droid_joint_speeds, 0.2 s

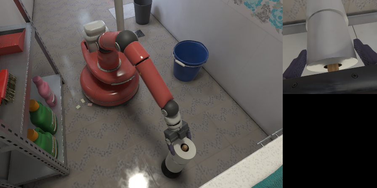R joints -3 48 8 75 -14 22 10, 797 92 388, 57 7 -82, -12 99 0, 98. Torso joints 63. Camera 956 -221 1245, -50 27 -82, 46 89 1

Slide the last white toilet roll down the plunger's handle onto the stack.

[-0.01, 0.03, -0.01, 0.00, 0.00, -0.03, 0.01, 0.14, 0.000]
